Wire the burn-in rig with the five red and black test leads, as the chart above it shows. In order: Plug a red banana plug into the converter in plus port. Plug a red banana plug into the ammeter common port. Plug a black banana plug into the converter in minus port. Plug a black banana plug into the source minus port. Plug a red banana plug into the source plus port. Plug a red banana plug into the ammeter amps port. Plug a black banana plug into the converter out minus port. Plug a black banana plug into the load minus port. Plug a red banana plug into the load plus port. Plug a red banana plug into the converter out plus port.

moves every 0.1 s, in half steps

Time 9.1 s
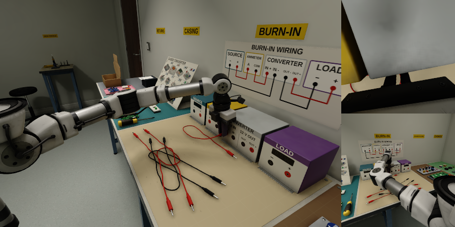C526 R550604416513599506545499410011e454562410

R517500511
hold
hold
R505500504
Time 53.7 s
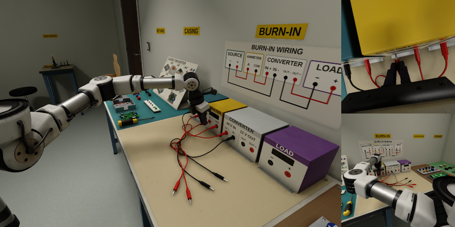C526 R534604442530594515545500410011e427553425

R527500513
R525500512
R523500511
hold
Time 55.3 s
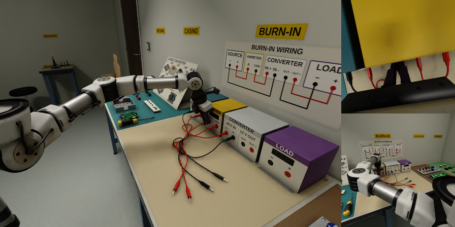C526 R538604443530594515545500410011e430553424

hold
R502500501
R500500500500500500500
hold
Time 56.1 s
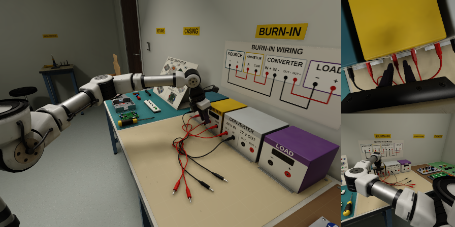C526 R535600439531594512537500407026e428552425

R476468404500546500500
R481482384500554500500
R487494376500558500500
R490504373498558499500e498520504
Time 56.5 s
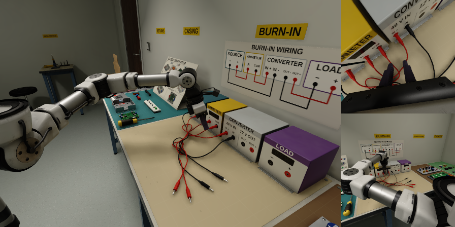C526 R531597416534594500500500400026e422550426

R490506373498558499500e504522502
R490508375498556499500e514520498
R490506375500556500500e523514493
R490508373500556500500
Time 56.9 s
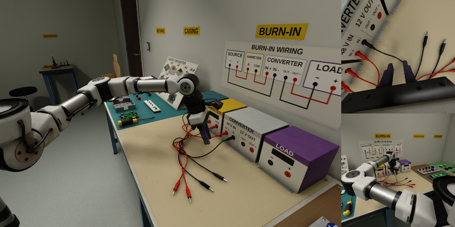C526 R530598395533594488466500406026e425554426

R490510378500556500500
R492518387498552499500
R497526405498546499500
R501532438498530499500
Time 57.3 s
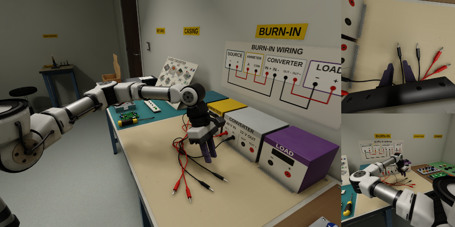C526 R529602370526594476433500426026e432558424

R506532470500514500500
R505522494
hold
R502500501
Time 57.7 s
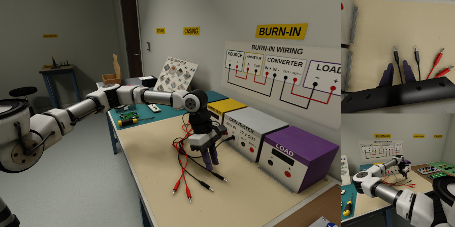C526 R530606368525594476430500428026e434560423

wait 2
R500500500
hold
R504506497
R511516492
R518526486
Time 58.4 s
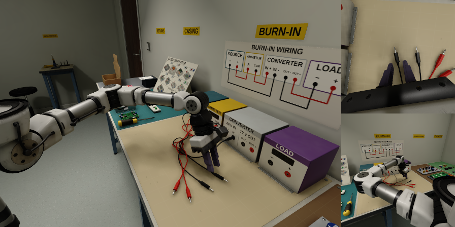C526 R531607368525594476430500428026e435561422

R519534483
R517534484
R512528490
R506516496
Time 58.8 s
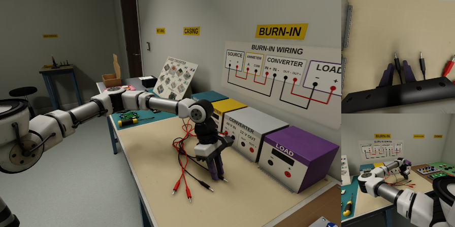C526 R534614365525594476431500428026e439563420

R503508499
hold
R501502498500500500474
hold
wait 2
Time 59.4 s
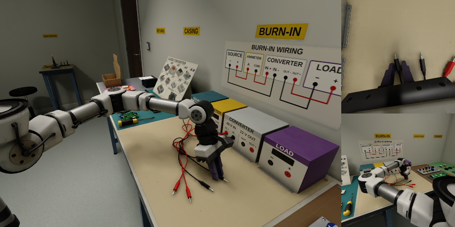C526 R534614364525594476430500428020e439564420

hold
hold
hold
hold
R501482503500490500500
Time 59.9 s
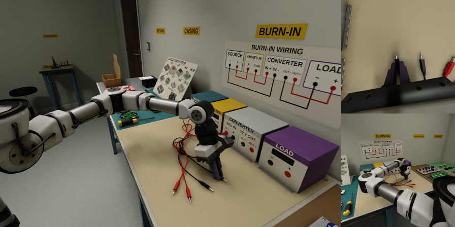C526 R534614364525594476431500428010e439564420

R503460508500476500500
R509444518500458500500
R515444529497444501500
R522458542498436499500
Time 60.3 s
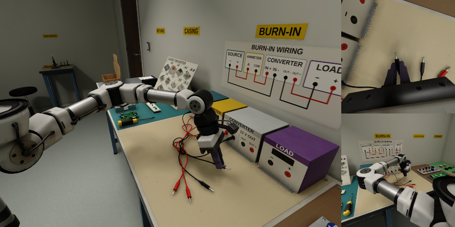C526 R536604369531594484456499410010e439557420

R526474548500432500500
R527488553500432500500
R529494554500432500500
R530498557500432500500
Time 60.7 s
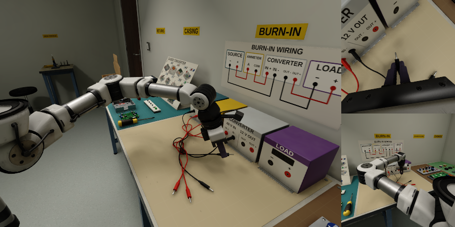C526 R541601378535594498496500400010e439550419

R533502556500432500500e523490485
R537510551500440500500
R542520542500450500500
R539518530500468500500
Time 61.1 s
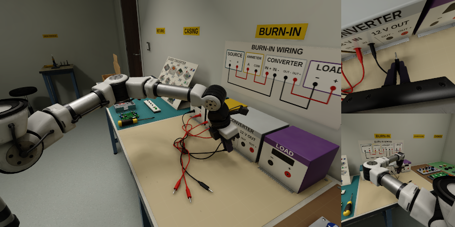C526 R548603388533594513537500407010e445549415

R529512518501484498500
R516504508
R508502502
hold
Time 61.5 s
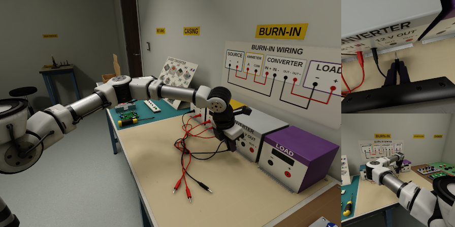C526 R552604391533593516544500410010e449550413

hold
hold
R508498506
R519498511
R523498511
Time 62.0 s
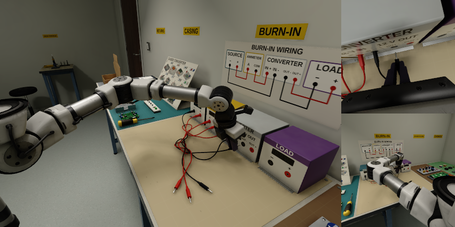C526 R555604392532593515544500410010e450550412

R522500510
R522498510
R522500510
R523500511
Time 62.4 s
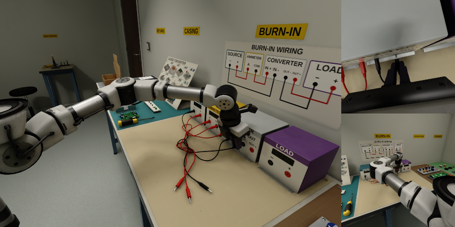C526 R559604394532593515544499410010e453551410

R525500512
R525500512
R522500510
hold
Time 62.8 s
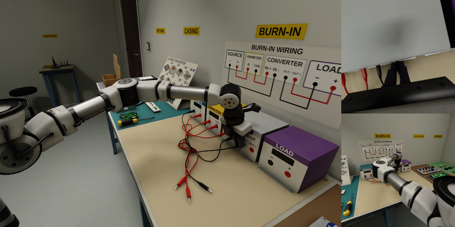C526 R561604395531594515544500410010e456552407

hold
R506500505
R499500502
R497500501
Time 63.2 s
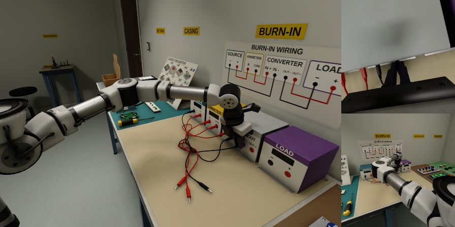C526 R561604395532594515544499410010e455552408

R496498498
R496498498
hold
hold
R498498499499500502516
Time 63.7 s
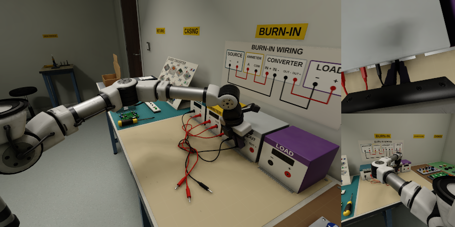C526 R561604395533593515544499410010e454551409

R502500501
hold
R500500500
hold
R496496498500502500500
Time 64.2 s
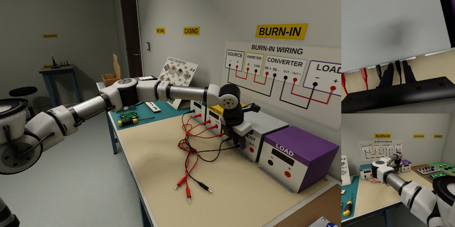C526 R561604395532594515544499410026e455552408

R486484491500510500500
R469470481500520500500
R444462464500538500500
R422468446500554500500
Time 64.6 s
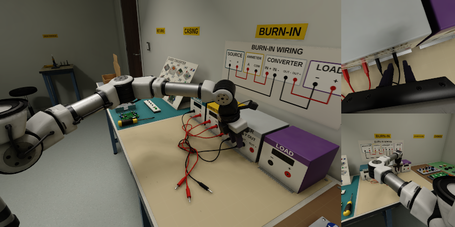C526 R557600392533593512535499406026e450549412

R410482434500566500500
R405496430500572500500
R403504429499574502500
R403506429499574502500
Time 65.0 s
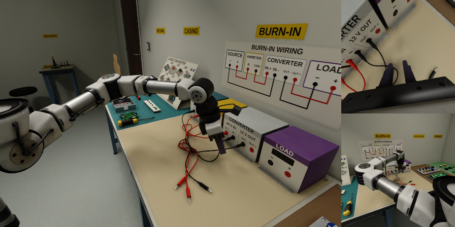C526 R540597380536593497490500400026e436550421

R404508427501574503500
R406512428501574503500
R421522435499568502500
R438530445499558502500
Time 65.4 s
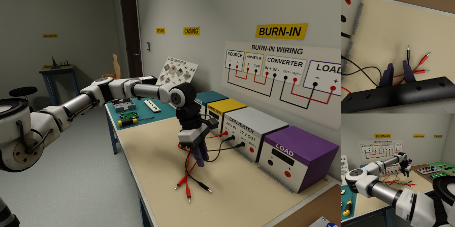C526 R519599364527594479439500421026e428555425

R467534462499536502500
R490532480500518500500
R502520492
R504510497
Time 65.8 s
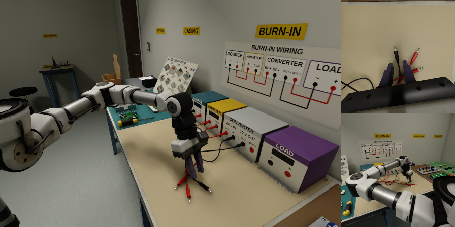C526 R515605359523594475426500433026e428559425

hold
hold
hold
R507510495
R514522489
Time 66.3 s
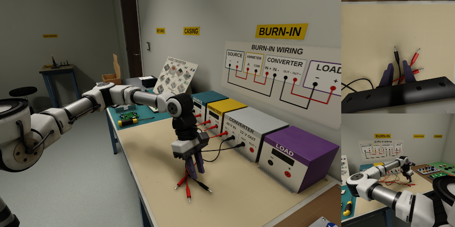C526 R516606359523594475426500433026e429560425

R519532483e525522490
R519536483
R513532486
R506522492
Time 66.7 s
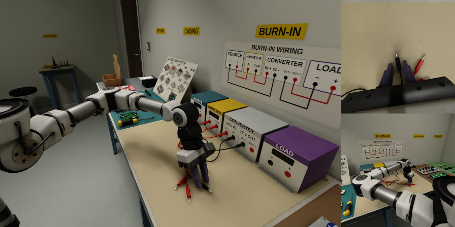C526 R520613355523594475426500433026e433564423

R504510497
R501504498
hold
R501502498498500499475
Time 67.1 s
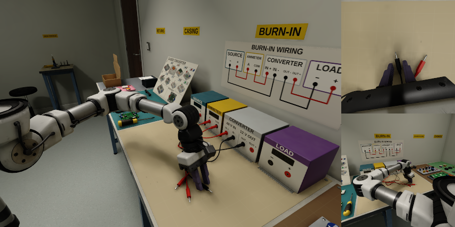C526 R520614355523594475426500433025e434564423

hold
hold
hold
hold
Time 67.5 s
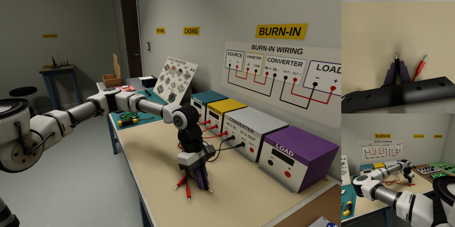C526 R520614355524594474426500433011e433564423

hold
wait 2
R504480502499490502500
R512456503499478502500
R535440506500456500500
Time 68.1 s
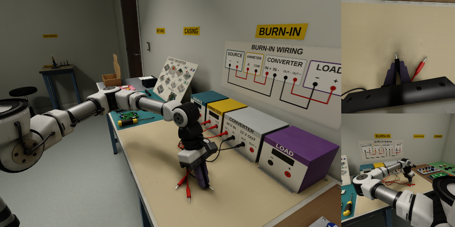C526 R521610355525594475431499428011e434562423

R557444506500440500500
R576460508500430500500
R584478510500428500500
R588490511501428498500
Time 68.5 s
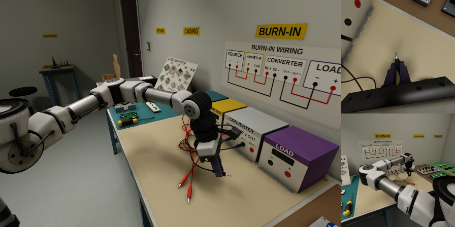C526 R532602357532594487463499407011e443553417

R590494512501428498500
R592496511501428498500
R591500513500428500500
R585510517501436498500
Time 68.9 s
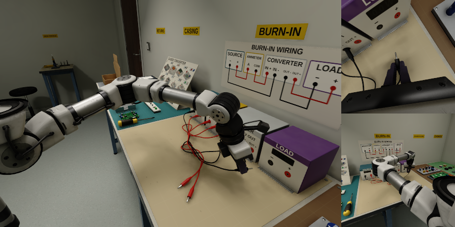C526 R553601359534594506519500402011e457548405

R578520522501448498500
R558520522501466498500
R539514517500484500500
R519506511
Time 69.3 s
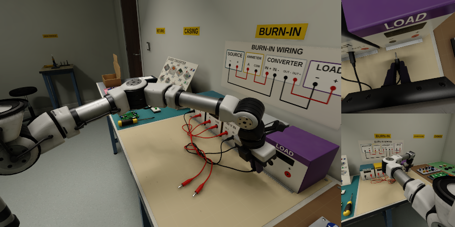C526 R564604363532593515543500410011e466550396

hold
R502502501501500498500
hold
hold
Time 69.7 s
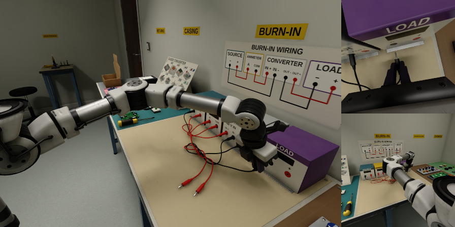C526 R566604364532593516544500410011e466550395

hold
R510498503
R519498507
R522498509
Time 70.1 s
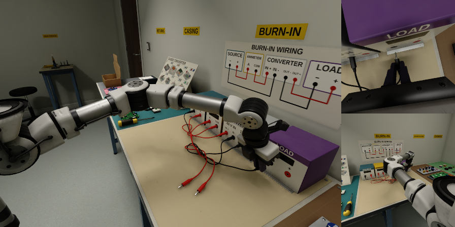C526 R568604365532593516544500410011e467550394

R522500510
R522500510
R522500510
R523500511
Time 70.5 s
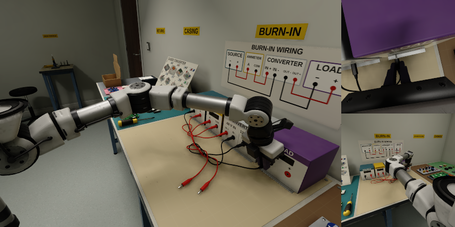C526 R572604367532593516543500410011e469551392

R525500512
R525500512
R523500511
hold
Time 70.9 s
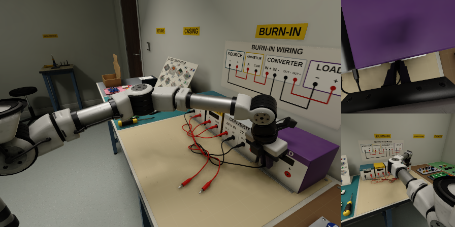C526 R574604368530594515544500410011e471552388

hold
hold
hold
R507500503
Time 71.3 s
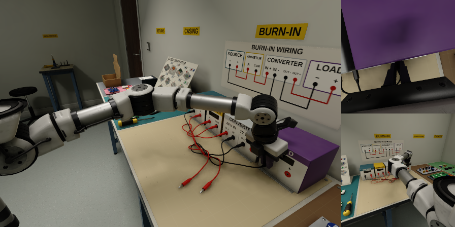C526 R574604368530594515544500410011e472552388

R502500501
R498500499
R498498499
R498498499
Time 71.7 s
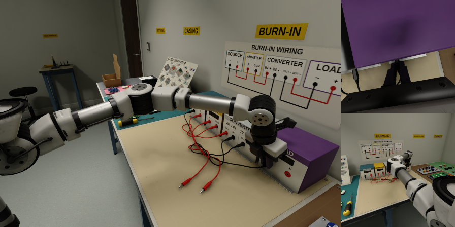C526 R574604368532593516544500410011e471552389

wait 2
R500498500500500500515
R502500501
hold
R502500501500498500500
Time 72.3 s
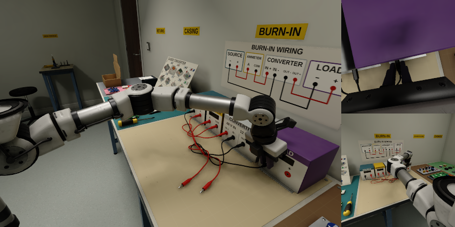C526 R575604368532593516544500410022e471552389

R500498500
R498496499500502500500
R491486496500514500500
R482476491500530500500
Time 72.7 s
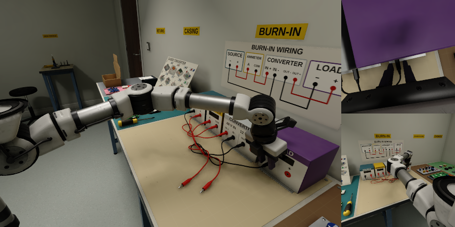C526 R574603368532593515543500410026e470551390

R471468486500548500500
R466466483500564500500
R461474483500572500500
R460484485500572500500
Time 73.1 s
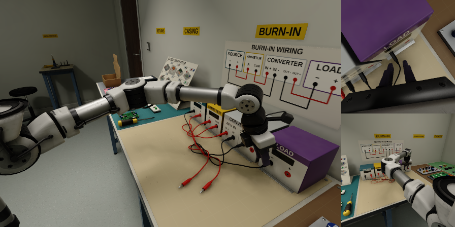C526 R568597364536593501502500400026e464550398

R460496487500572500500
R461500488500572500500
R462504491500574500500
R460506492500574500500
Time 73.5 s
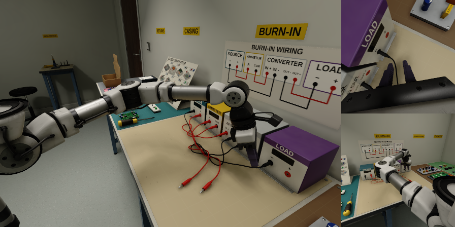C526 R560596362532593483454500411026e458554405

R460504492500574500500
R459504493502572501500
R459504493502572501500e498526504
R456506494500574500500
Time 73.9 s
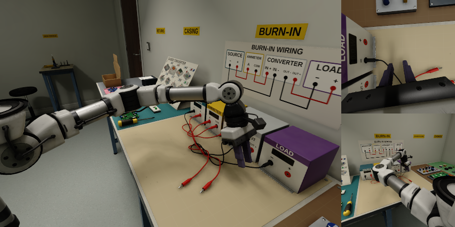C526 R552597360519594471416500445026e457558407

R456504494500574500500
R456504494500574500500
R456504494502574501500
R457506497502572501500
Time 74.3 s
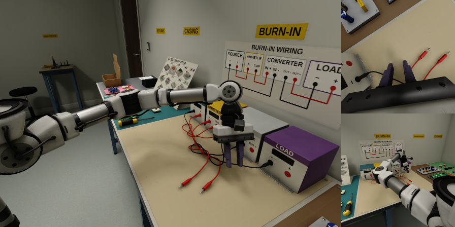C526 R543598359502593464400500494026e457561407

R457504497502572501500
R457504497500574500500
R457506497500574500500
R458510500500572500500e505482494
